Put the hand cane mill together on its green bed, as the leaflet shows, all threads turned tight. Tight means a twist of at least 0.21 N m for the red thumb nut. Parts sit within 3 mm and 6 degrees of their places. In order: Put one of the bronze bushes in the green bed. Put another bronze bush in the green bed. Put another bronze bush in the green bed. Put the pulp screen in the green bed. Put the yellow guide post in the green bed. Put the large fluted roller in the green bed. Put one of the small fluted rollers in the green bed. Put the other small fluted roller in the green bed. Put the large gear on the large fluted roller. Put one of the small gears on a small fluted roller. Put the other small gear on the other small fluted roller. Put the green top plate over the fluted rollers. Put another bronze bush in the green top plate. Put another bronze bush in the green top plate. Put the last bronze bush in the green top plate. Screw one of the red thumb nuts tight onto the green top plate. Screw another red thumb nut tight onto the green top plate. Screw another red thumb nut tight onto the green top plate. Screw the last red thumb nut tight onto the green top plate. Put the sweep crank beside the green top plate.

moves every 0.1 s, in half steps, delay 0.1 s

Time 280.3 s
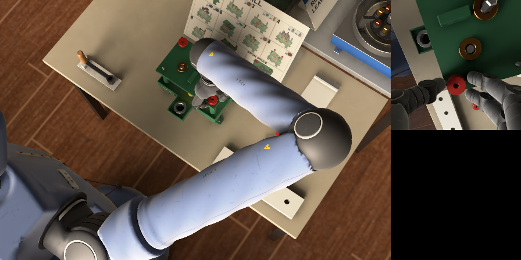C574 R494884386500600500583500555033t500472676i515527678m485527678e544737311

Rm500496500e514524492
Rt500499500i500495500m500496500
R498496500i500496500m500496500
Rt500504499i500499500m500499500
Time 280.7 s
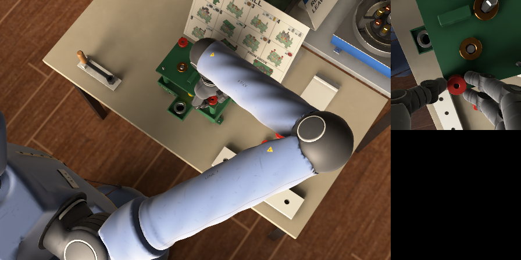C574 R493884385500600500583500555026t500474677i515522678m485522678e546739311

Rt500511497i500495498m500496498
Rt500510497
Rt500509497i500495498m500496498
Rt500510497i500493498m500495499
R498496500500504500500t500512496i500492497m500493498e508512494
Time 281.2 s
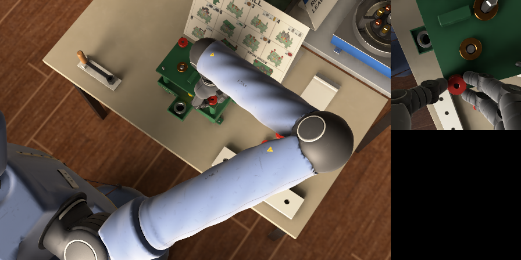C574 R493884385500600500584500555022t500476676i515521678m485521677e546739311

R498496500500534500500t500514495i500491496m500492497e516530490
R498498500500570500500t500515495i500490496m500491497
R498496500500588500500t500517494i500489496m500490497
R498496500498594498500m500490497
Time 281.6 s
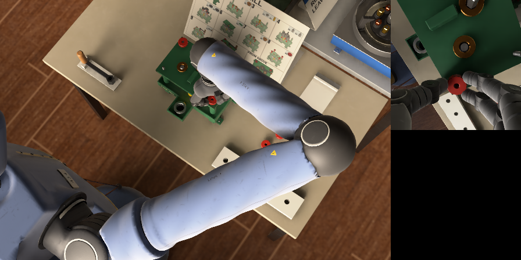C574 R493884386499600500597501524021t500476676i515520677m485520677e549744309

R498496502498594498500e508516498
R498496502500594500500
R498496500500596500500e510516490
R498496500500596498500
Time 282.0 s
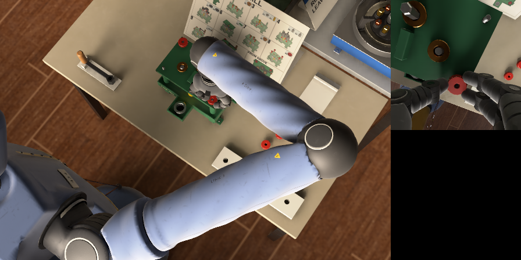C574 R493884386499600500589501455021t500477676i515520677m485520677e550748308

R498498500498594498500
R498496500498594500500e508518494
R498496500500594500500
R498496500500596498500
